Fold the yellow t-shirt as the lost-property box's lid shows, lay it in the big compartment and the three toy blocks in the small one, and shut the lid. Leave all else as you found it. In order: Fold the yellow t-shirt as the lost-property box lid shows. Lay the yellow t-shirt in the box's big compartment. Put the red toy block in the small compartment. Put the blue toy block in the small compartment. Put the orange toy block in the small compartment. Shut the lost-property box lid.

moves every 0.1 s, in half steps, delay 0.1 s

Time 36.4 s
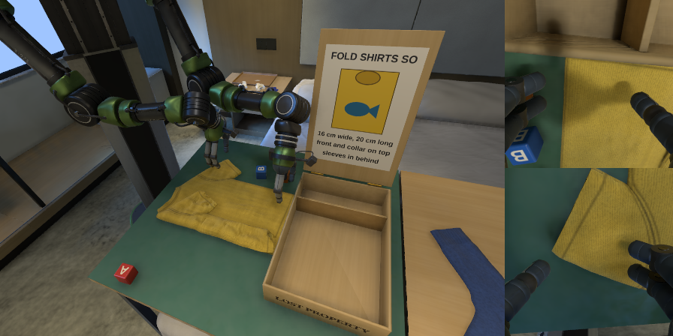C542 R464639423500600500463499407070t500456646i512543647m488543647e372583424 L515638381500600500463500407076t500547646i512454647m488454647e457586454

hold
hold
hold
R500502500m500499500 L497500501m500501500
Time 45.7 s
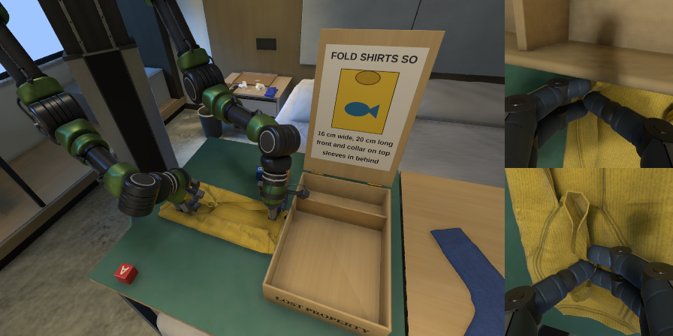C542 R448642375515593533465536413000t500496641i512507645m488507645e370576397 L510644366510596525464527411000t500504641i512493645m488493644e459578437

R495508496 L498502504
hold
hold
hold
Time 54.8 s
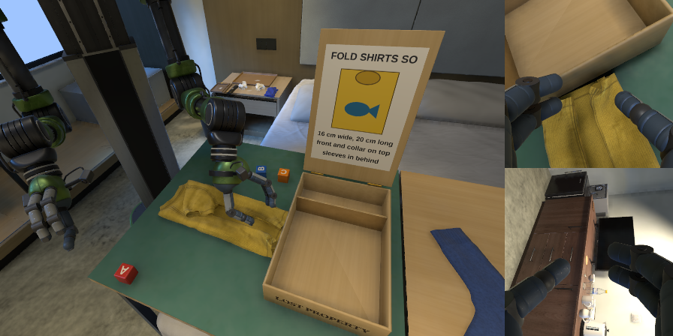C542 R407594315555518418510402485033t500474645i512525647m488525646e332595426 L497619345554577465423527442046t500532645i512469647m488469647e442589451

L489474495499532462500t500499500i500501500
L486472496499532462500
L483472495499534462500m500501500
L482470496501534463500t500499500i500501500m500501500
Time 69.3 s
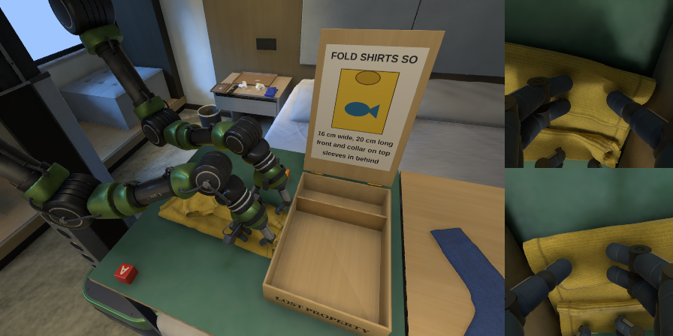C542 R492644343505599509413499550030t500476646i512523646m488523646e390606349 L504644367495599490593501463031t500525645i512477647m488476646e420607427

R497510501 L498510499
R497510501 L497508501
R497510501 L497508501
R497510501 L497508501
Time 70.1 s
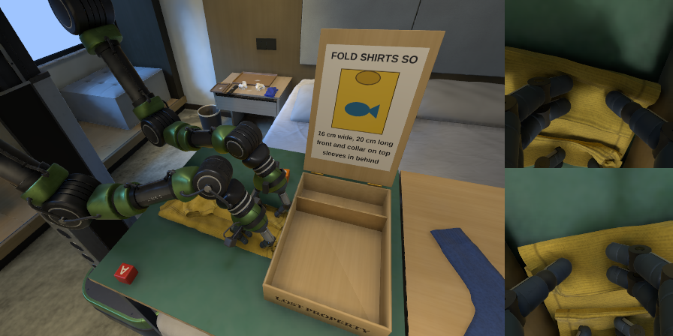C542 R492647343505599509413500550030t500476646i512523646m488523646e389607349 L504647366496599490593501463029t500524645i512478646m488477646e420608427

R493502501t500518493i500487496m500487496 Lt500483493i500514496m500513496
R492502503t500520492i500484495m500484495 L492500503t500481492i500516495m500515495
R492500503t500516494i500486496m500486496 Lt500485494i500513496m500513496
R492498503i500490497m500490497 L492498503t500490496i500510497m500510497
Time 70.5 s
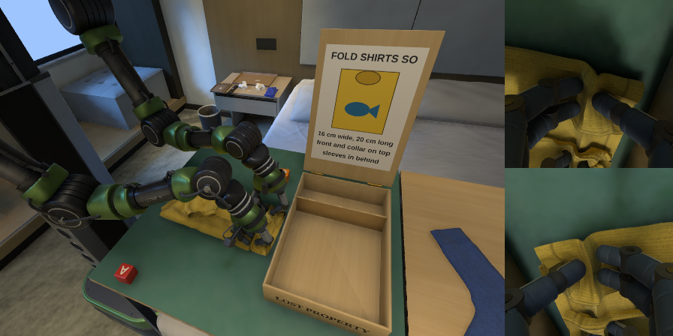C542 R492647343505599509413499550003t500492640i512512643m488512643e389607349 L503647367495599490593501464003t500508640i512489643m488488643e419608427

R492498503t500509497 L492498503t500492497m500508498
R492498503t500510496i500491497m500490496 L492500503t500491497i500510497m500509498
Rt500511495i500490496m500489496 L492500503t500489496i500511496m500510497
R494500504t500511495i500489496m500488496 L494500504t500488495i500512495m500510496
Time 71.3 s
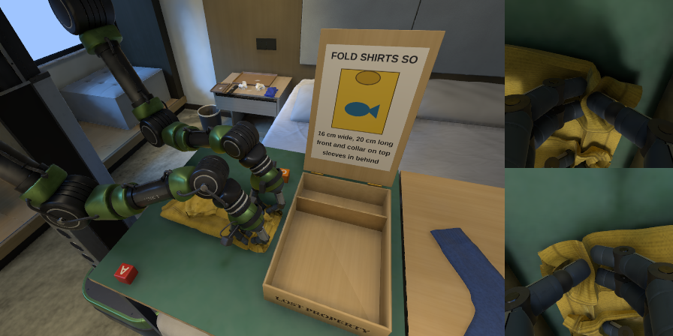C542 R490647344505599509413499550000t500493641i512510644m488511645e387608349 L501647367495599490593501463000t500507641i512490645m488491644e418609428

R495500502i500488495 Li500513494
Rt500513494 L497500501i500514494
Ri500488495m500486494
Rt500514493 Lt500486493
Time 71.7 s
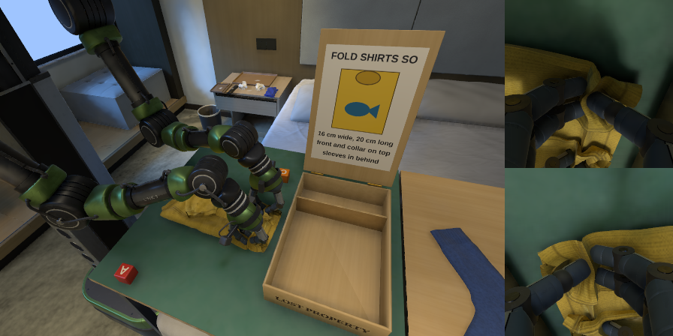C542 R490647344505599509413499550000t500493641i512509644m488510645e387608349 L501647368495599490593501463000t500507641i512490645m488491644e418609428

hold
Ri500487495
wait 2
R492492503 L492492503
R489486506 L487486505501500498500
R483480508499500497500t500515493 L483480508499500497500
R481476509 L481476509
R479474508 L480474511499500497500m500512495
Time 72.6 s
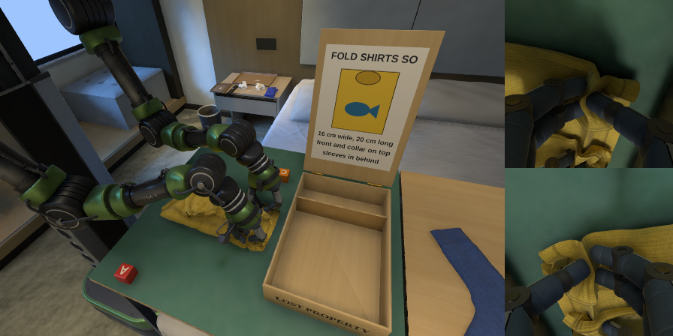C542 R488646345505599509413500550000t500493642i512509645m488510645e386609349 L500646368496599490593500463000t500506641i512490645m488491644e416610429

R480472511499500497500i500487494m500485494 L478472510499500497500
R478472510497500497500 L478472510499500497500
R477472512 L475472511499500497500
R475470511497500497500t500515492m500485493 L475472511497500497500
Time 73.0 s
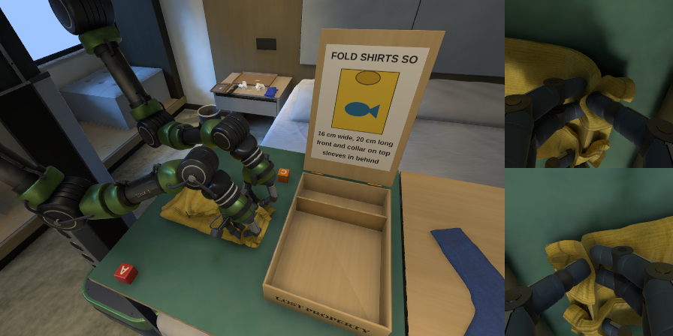C542 R485642346506599509413501550000t500494642i512509645m488510646e383610350 L497642370498599490593499464000t500506641i512490645m488491645e414611430

R475470511i500486493 L475470513
R473470512500500496500 L475470513497500497500
R472472514500500496500 L472470514500500496500
R472472514498500495500i500486494 L472472514500498496500
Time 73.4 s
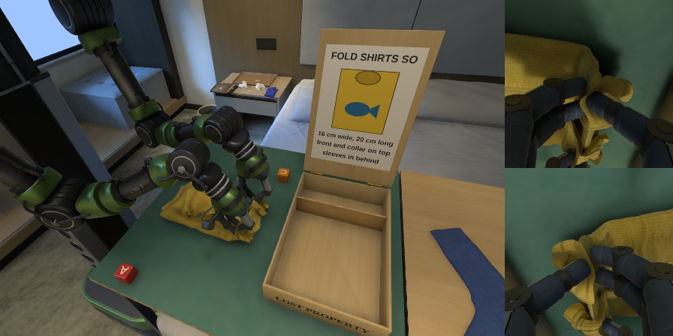C542 R482638348508599507413504550000t500493642i512509645m488510646e380611351 L493638371499599488593496464000t500506641i512490645m488491645e411612432

R471470516 L470472513500498496500
R469470515497500497500 L469472515498498495500
R469470515497500497500 L469470515
R469470515498500495500 L467468516498500495500
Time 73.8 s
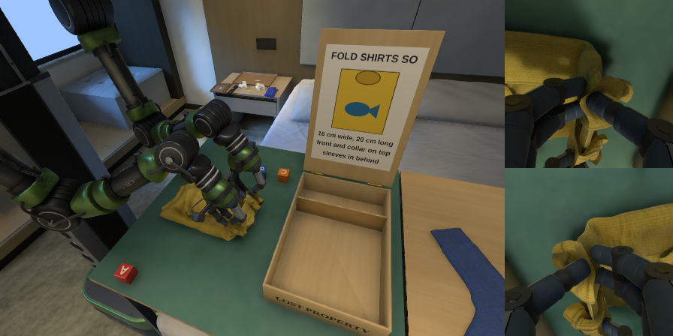C542 R477633350511599506413506550000t500493642i512509645m488510646e377613351 L489633374502599488593494464000t500506641i512490645m488492645e408614434

R467470516498500495500 L467468516498500495500
R466470518498502495500 L467468516498500495500
R464470517498502495500 L466470518498498495500
R466472518498500495500 L464472517496498494500
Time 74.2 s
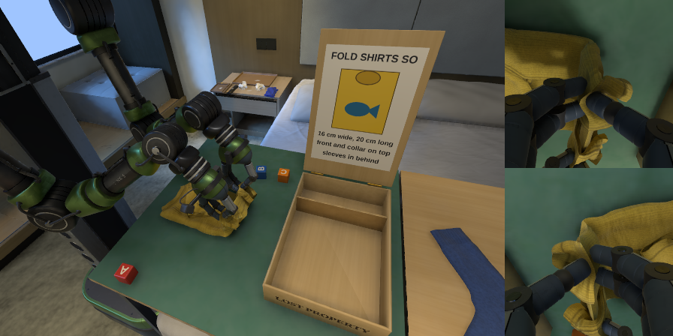C542 R473629352514599505414509550000t500493642i512509645m488510646e373614352 L484628376505599487593491465000t500506641i512490645m488492645e404615436

R464476517496500494500 L464476517
R464480517 L463482519498500495500
R464486517496500494500 L463486519498500495500
R463492519498500495500 L461494518498500495500
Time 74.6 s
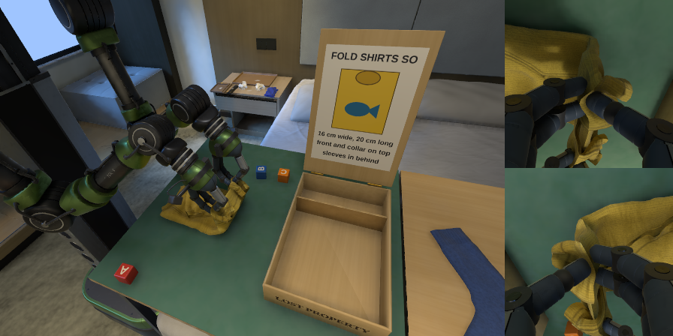C542 R467625355517599504414513550000t500493642i512509645m488510646e369615353 L479624378508599485593487466000t500506641i512490645m488492645e400616439

R463498519498500495500 L461498518496498494500
R461504520498500495500 L461504520
R461508520496500494500 L461508520496498494500
R461510520496500494500 L461510520
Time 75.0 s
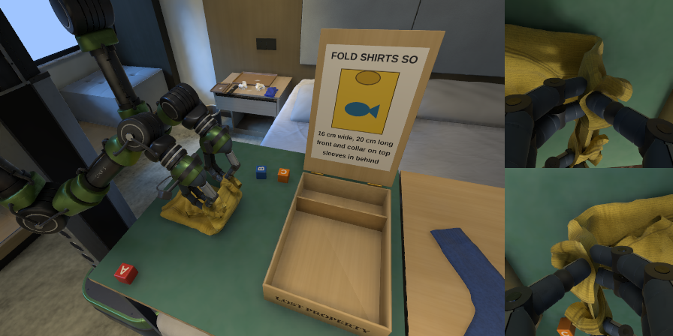C542 R462624358520598502415516550000t500493642i512509645m488510646e363617353 L473624381511598484593484466000t500506641i512491645m488492645e394618444

R461512518498500495500 L461512520496500494500
R461514518498500495500 L461514518498500495500
R462518516498500495500 L463516519498498495500
R466518518498500495500 L466518518498498495500
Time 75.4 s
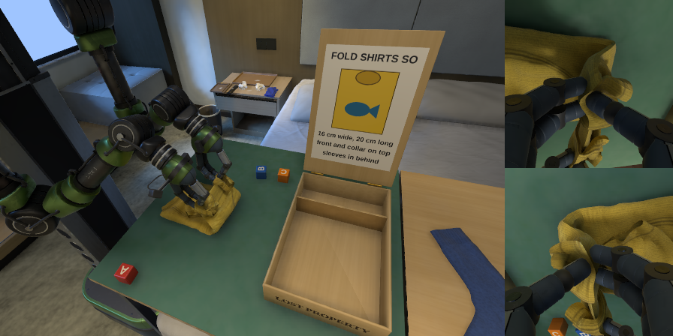C542 R456626361523597501415520549000t500493642i512509645m488510646e355618353 L467626384514597482592480467000t500506641i512491645m488492645e387619449

R467516516498500495500 L467518516498498495500
R469516515498500495500 L469518517498500495500
R472516514498500495500 L470516513498500495500i500514494
R472518514 L472518514498500495500
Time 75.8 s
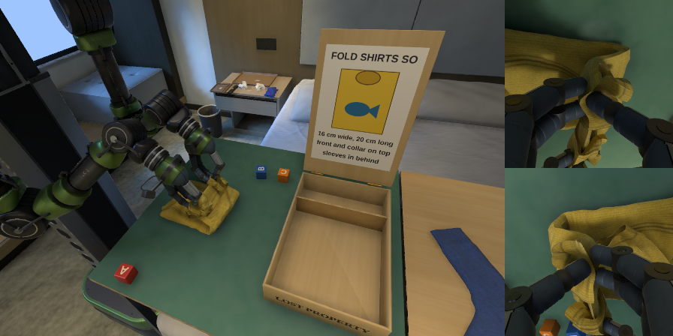C542 R451629363526597499416523549000t500494642i512509645m488510645e348619351 L462629387517597481592478468000t500506641i512491645m488492645e380619455

R475520513497500497500 L475518513498498495500
R475520513497500497500 L475520513
R477520512497500497500 L475520511497500497500
R478520510 L477520512497500497500
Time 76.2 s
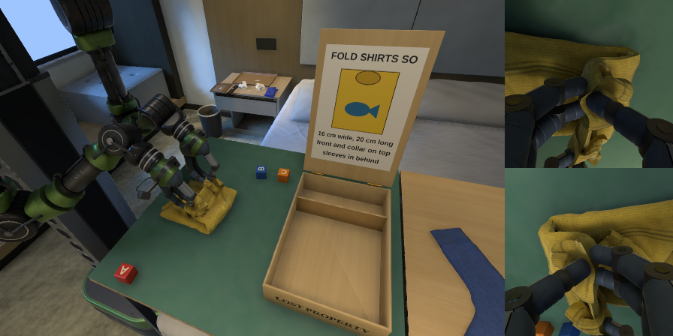C542 R447632365528596498416525549000t500494642i512509645m488510645e343619350 L458632389520596480592475469000t500506641i512491645m488492645e375618461

R479520508499500497500 L478520510497500497500
R481522509500500496500 L481520509
R481520509 L481520509500498496500
R483520508498500495500 L483520508
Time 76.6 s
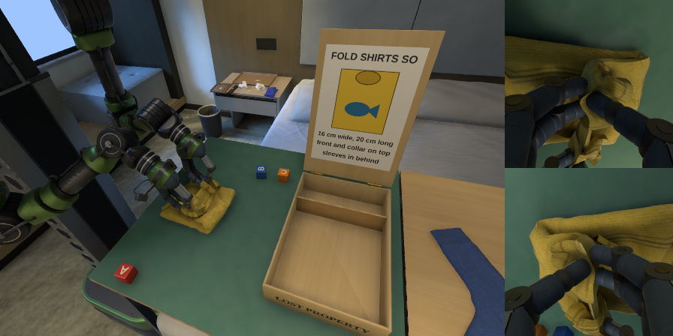C542 R444635367529596497417527549000t500494642i512509645m488510645e338619348 L455635390521595479591473469000t500506641i512491645m488492645e371617466

R483520508 L483520508500500496500
R486518507 L486520507499500497500
R486518507 L486518507497500497500
hold
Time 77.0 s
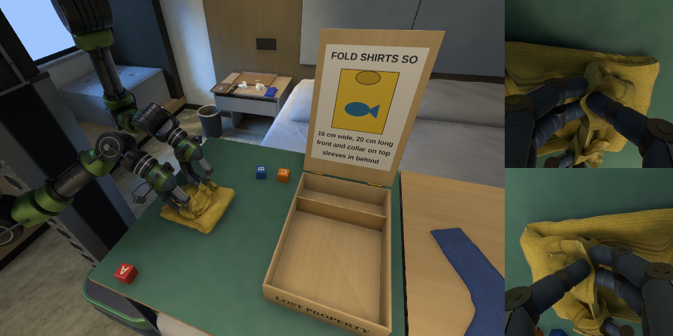C542 R442638368531595497417529548000t500494642i512509645m488510645e335618346 L452638391523595479591471469000t500506641i512491645m488492644e368616469

hold
hold
hold
R501502498 L501502498
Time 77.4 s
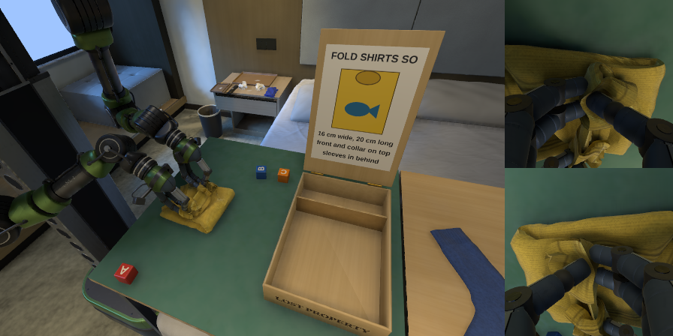C542 R441640368532595497417529548000t500494642i512509645m488510645e333618346 L451640392524595478590470470000t500506641i512491645m488492644e366615471

R504502495 L506502496
R509504495 L509504495
R509502495t500514493i500488494m500487494 L509502495t500487494
R505500498t500511495i500490495m500489495 Lt500489495i500512495m500510496
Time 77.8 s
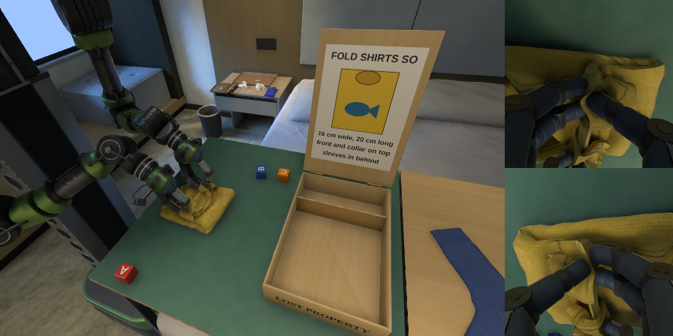C542 R442640368532595497418529548000t500494642i512509645m488510645e334618346 L452641392524595478591470470000t500506641i512491645m488492644e367616471

R500498500t500510496i500491496m500490496 L500496500501500503500t500490495i500511495m500509496
R495494502t500506498i500494497m500493497 L495494502t500494498i500508497m500506498
R492494503501500503500t500496501i500502500m500501500 L493492501t500504502i500499500m500498500
R491492505t500490503i500506501m500506501 L490492502501500503500t500510503i500494501m500493501
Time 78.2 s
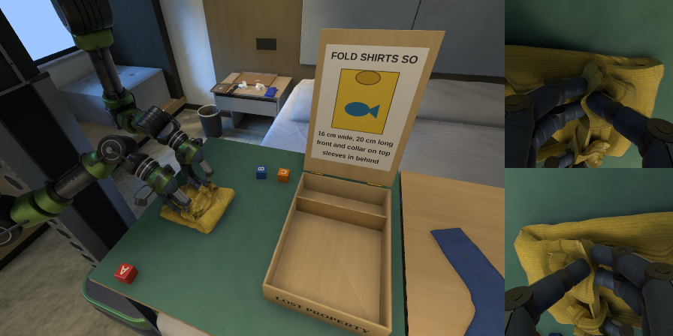C542 R442640368531595497418529548000t500493643i512509645m488510645e334618346 L453640391523595478591471470000t500506642i512491645m488491645e368616470

R493492506t500489503i500507501m500507501 Lt500512503i500492501m500492501
R493492506501500503500t500489502i500509501m500509501 L492494503503500503500t500512502i500491501m500491501
R494494504501500503500t500494501i500505501m500505501 L492494503t500507501m500494501
R492494503503500503500t500495500i500506500m500505500 L490492502503500503500t500505501i500495501m500494501
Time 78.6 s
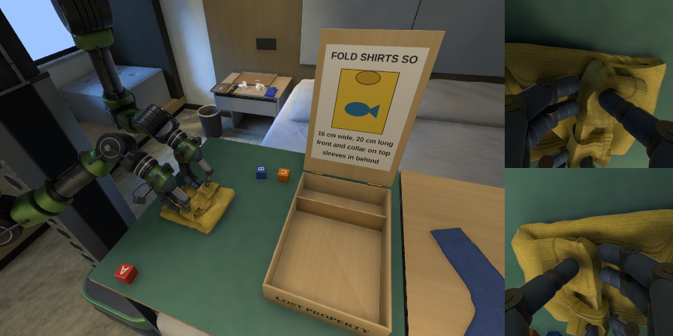C542 R441639368530595497417528549019t500481645i512517646m488517647e335618346 L452639392522595479591473470019t500519645i512483646m488483646e368616470

R492492503t500496500m500504500 L490492502t500504500i500495500m500495500
R491492505501500503500t500495500i500505500m500505500 L491492500501500503500t500504500i500495500m500495500
R494492504501500503500i500504500 L493492501501500503500
R497494503502500505500t500496500i500505500m500505500 L497494501500502504500t500504500i500496500m500496500
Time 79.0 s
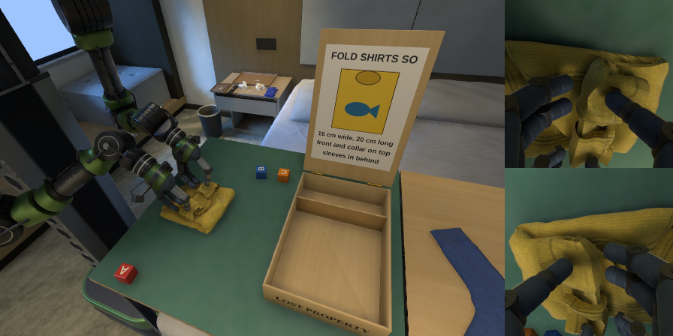C542 R440638369528596498417526549029t500476646i512522646m488522647e335618346 L450638392520596480592474469029t500524645i512477647m488477646e368616470

R503494499t500497500i500504500 L503494499502502505500t500504500i500496500m500496500
R506494496502498505500t500495500i500505500m500505500 L506494496502502505500t500505500i500495500m500495500
R509496495502498505500 L507494494504500506500t500504500
R509496495502498505500t500495500i500505500m500505500 L509494495502500505500t500505500i500495500m500495500
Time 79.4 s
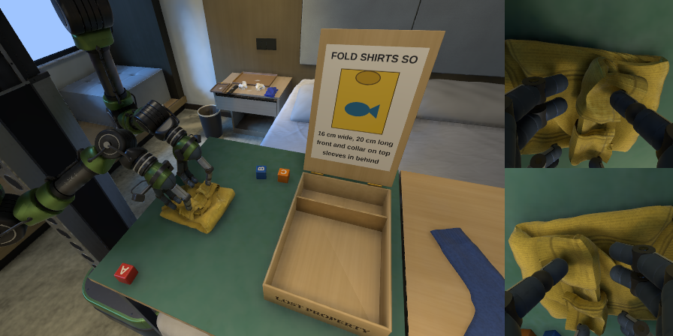C542 R440637369526597499416523549038t500472646i512527647m488527647e336619347 L451638392518597481592477468039t500529645i512473647m488473646e369616468

R509496495504500506500 L509496495504500506500m500496500
R508494497502500505500t500495500i500505500m500505500 L509496495t500505500i500495500m500495500
R510494498502500505500 L509494495502500505500m500496500
R510494498502500505500t500495500i500505500m500505500 L509494495502500505500t500505500i500495500m500495500
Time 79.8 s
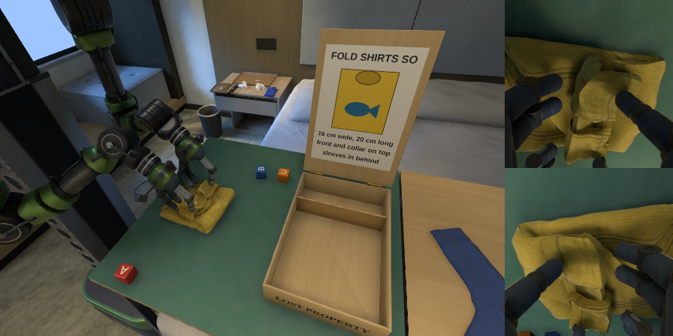C542 R442637368523597501415520549048t500467646i512532647m488532647e339619348 L452637391515597482593480468048t500533645i512468647m488468646e372617465

R509494495504500506500 L508494497502500505500
R509494495504500506500t500495500i500505500m500505500 L509494495504502506500t500505500i500495500m500495500
R508494497502498505500 L506496496504502506500i500496500
R508494497502498505500t500495500i500505500m500505500 L509494495t500505500i500495500m500495500
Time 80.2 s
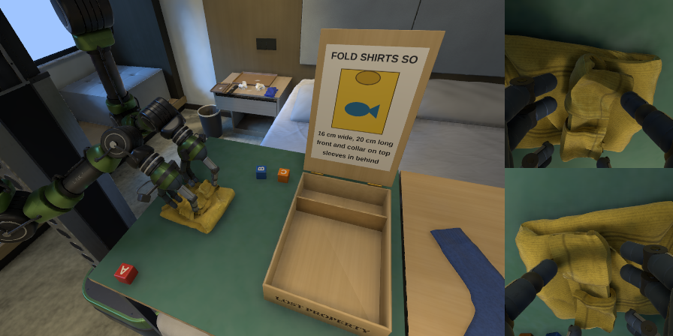C542 R444636368520598503414516549058t500462646i512537647m488536647e342619350 L454636390511598484593484467058t500538645i512463647m488463646e374618462

R508496497502498505500 L508494497502500505500t500503500
L505496498
hold
R500498500
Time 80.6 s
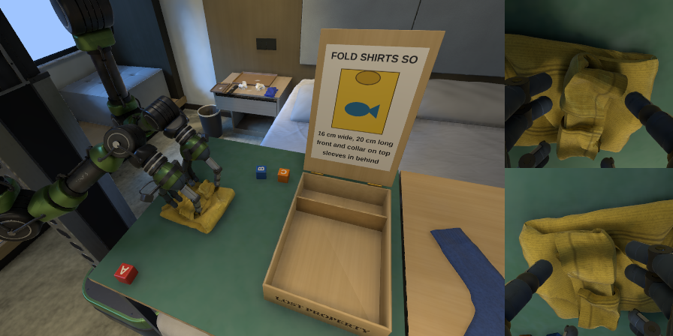C542 R445636367517598504413513548065t500458646i512540647m488540647e345619350 L455636390509598485593487467065t500542645i512459647m488459646e377618459

L498498499
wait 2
R503502497503500503500t500501500i500499500 L503502499503500503500t500499500i500501500m500501500
R507506494503500508500 L508506497504502506500
R510510491504500511500t500504500i500497500m500497500 L511510494504502511500t500496500i500503500m500503500
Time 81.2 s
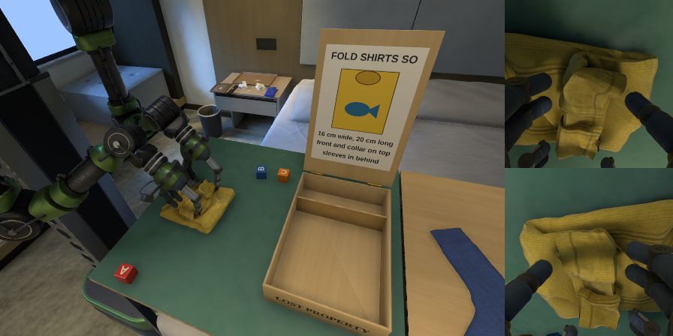C542 R445636367517599504413513548065t500458646i512540647m488540647e346619351 L455636389508599485594487467065t500542645i512459647m488459646e378618458

R512510492504500511500t500503500i500498500m500498500 L514512493504502511500t500498500
R512510492506498511500t500505500i500496500m500496500 L514510493506502511500t500496500i500503500m500503500
R511510494506498511500t500501500i500499500m500499500 L511510494506500511500t500499500
R507512494506498511500m500499500 L509510495504500511500i500501500m500501500
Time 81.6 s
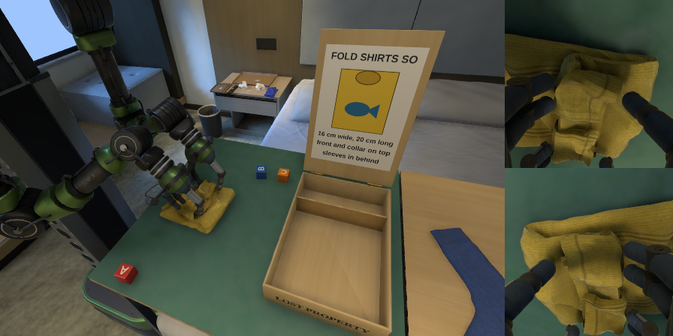C542 R447637366511599506413506548060t500461646i512538647m488538647e349619352 L457638389502599488594494466060t500539645i512462647m488462646e381619455

R505512498505500509500i500499500m500499500 L505512498504500511500t500499500
R503512497505500509500 L503512499505502509500t500499500i500501500m500501500
R501512498505500509500t500501500 L500512500505502509500
R501512498504498511500t500505500i500497500m500497500 L500512500505502509500t500496500i500503500m500503500
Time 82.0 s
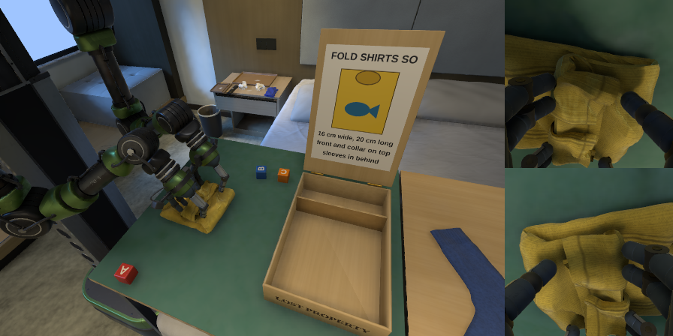C542 R448639365505599509412500548058t500462646i512537647m488537647e353618352 L459640388497599490594500465058t500538645i512463647m488463646e384619452

R498512499503498508500t500508499i500495499m500495499 L500510500505500509500t500499500i500501500m500501500
R492508503m500495499 L492508503503500508500t500501500
R483504508502500505500i500496499m500496499 L483504508t500502500
R475500511501500503500i500497500m500497500 L475502511t500501500
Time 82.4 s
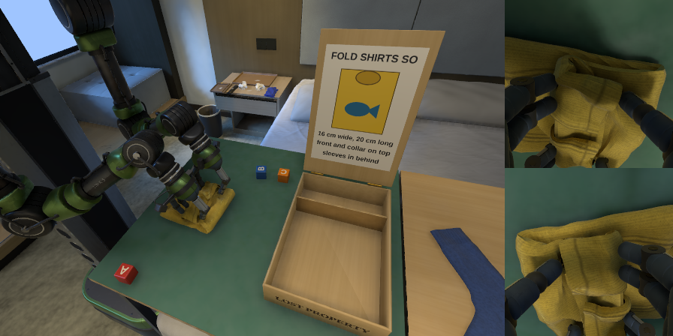C542 R448642365500599511412495547048t500468645i512533646m488533646e354618352 L459642388491599493594505465055t500536645i512464647m488464647e386619450

R473500512 L473500512
R473500512i500499501 L473500512
R473500512 L473498512
R473500512501500503500 L473500512502500501500
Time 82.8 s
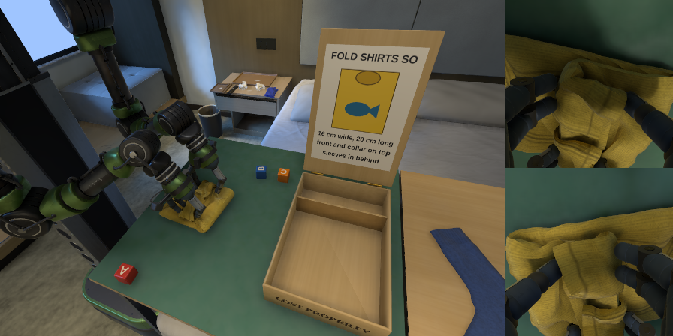C542 R445642367499599512412493547044t500469645i512531646m488531646e352618352 L455642390491599493593506465056t500537645i512464647m488464647e384619452

R473500512 L473500512
R473498512t500500501 L473500512501500503500
R474498510 L475498513
R481498509 L481498509
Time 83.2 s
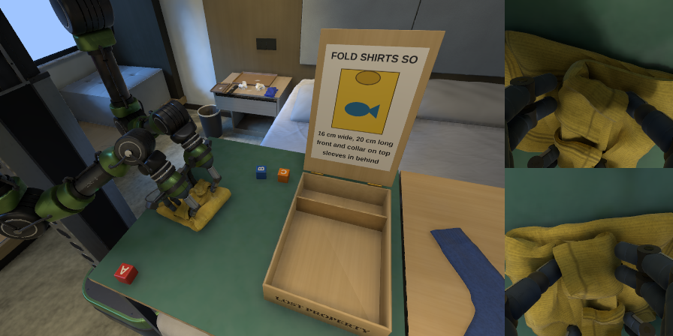C542 R441642369498599512412492547044t500469645i512531647m488531646e349619351 L451642392490599493593507465056t500537645i512464647m488464647e381619455

hold
R495500502
hold
hold
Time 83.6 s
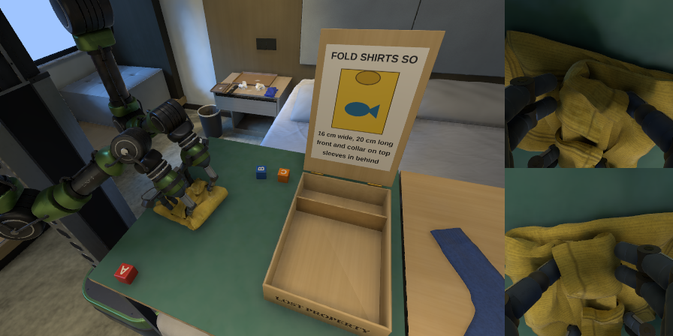C542 R438642370498599512412492547044t500469646i512531647m488531646e347619351 L449642393489599493593508465056t500537645i512464647m488464647e379619456

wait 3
R497500501
hold
hold
R494492504499500497500 L495492502499500497500
R491484505498500495500 L492486503498500495500
R488478508497500492500 L489480506497500492500
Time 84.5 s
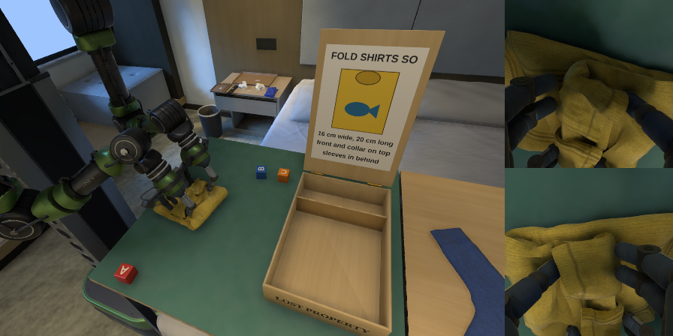C542 R438642370498599512412493547044t500469646i512531647m488531646e347619351 L449641393490599493593507465056t500537645i512464647m488464647e379619456

R488476508497500492500 L487478505497500492500
R488478508497502492500 L486476507497500492500
R488478508496502494500 L486476507497500492500
R486478507496502494500t500494500i500505500m500505501 L486478507496498494500
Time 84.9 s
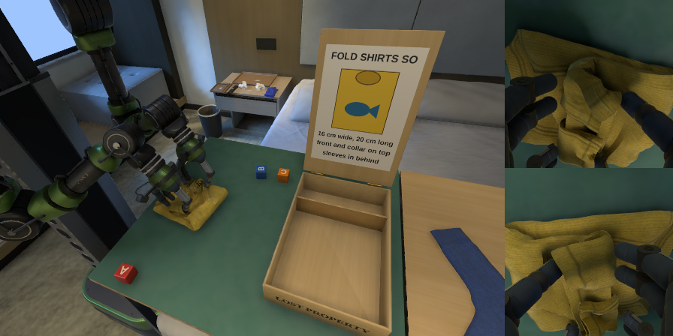C542 R436638371503599510412497547044t500469646i512531647m488530646e345619350 L447638394494599492594503465056t500537645i512464647m488464647e377618458

R483480508496500494500 L483480508496498494500
R481480509498500495500i500505500m500505500 L482480507
R481482509498500495500 L481482509498500495500
R481482509498500495500 L481482509498500495500
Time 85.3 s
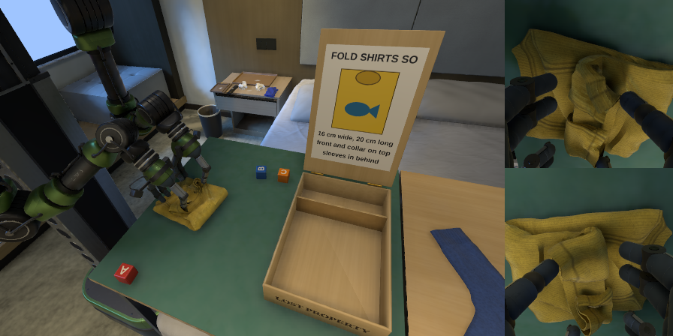C542 R434635372506599509412501548054t500464646i512535647m488535647e343619350 L445635395497599490594499466056t500537645i512464647m488464647e375618461

R481484509496500494500 L481484509499500493500
R478486510496500494500 L478486510496500494500
R477490512498500495500 L475488511496500494500
R475492511498502495500 L475490511496500494500
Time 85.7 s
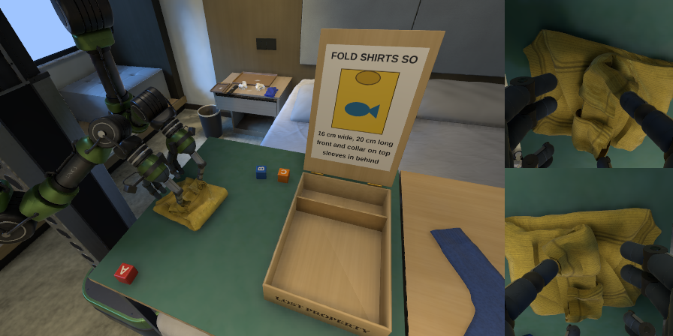C542 R431633374509599507412505548055t500463646i512536647m488536646e341619349 L442633396501599488594495466056t500537645i512464647m488464647e373617464

R475492513498502495500 L475494513498498495500
R475492511498502495500 L475494511498498495500
R475494513498500495500 L475496511498498495500
R475498511498500495500 L475498511498500495500
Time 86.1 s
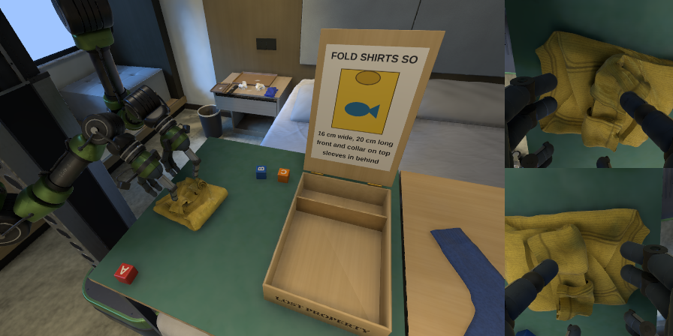C542 R428631375512599506413508549055t500463646i512536647m488536646e338619348 L438632398504599487594492466056t500537645i512464647m488464647e369616469

R475502513498500495500 L473502512498500495500
R475504513498500495500 L473504512
R475506513498500495500 L475506513498500495500
R475508513 L475506513
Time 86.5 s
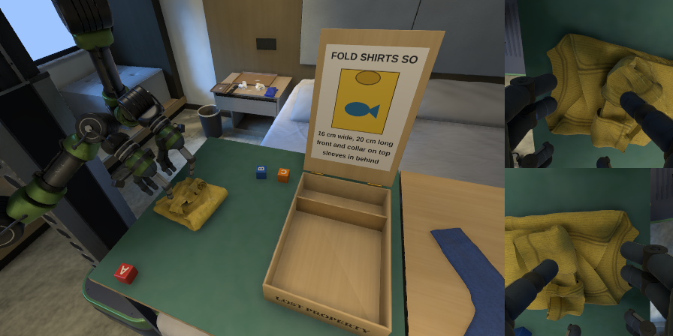C542 R424632377515599505413511548055t500463646i512536647m488536646e335618345 L434632400506599486594489467056t500537645i512464647m488464647e366615474

R475508511499500497500 L475508513
R475510511499500497500 L475510511499500497500
R475510511 L475510511
R477512512 L478512510
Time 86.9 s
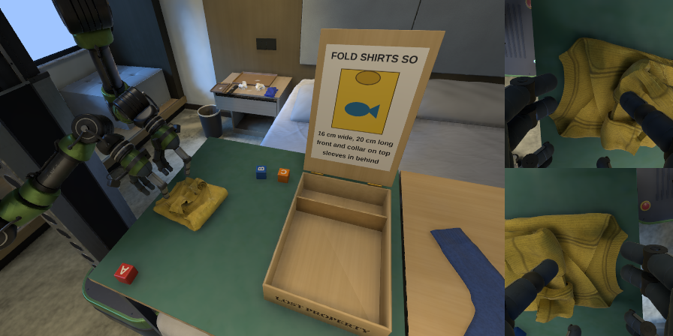C542 R420633379517599504413513548055t500463646i512536647m488536646e332618342 L431633401508599485593487467056t500537645i512464647m488464647e364612480

R477512512 L477512512
R478512510 L477512512
R478512510 L478510510
R484508506 L483508508
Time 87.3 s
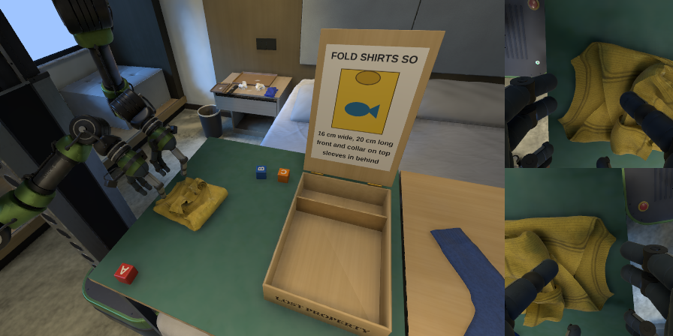C542 R417635381517598504413513548055t500463646i512536647m488536646e330617340 L427635403509598485593487467056t500537645i512464647m488464647e362610486

R489504504
L496502500
hold
hold
hold
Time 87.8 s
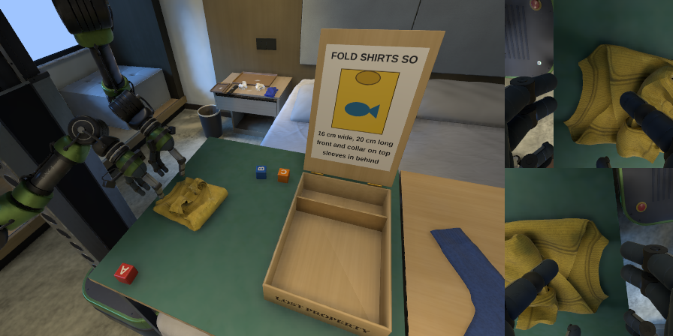C542 R415636382517598504413513548055t500463646i512536647m488536646e329617338 L426636404509598485593487467056t500537645i512464647m488464647e362609488

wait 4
R510494493501502503500t500502500i500498500m500499500 L511494494501500503500t500498500i500502500m500502500
R521488487502502505500t500507499i500495500m500495500 L523486488502500505500t500493499i500505499m500505499
R532482481503504508500t500502500i500499500m500499500 L536480483503502508500t500499500i500501500m500501500
R538480479505504509500t500508498i500493499m500493499 L542478479504502511500t500492499i500507499m500507499
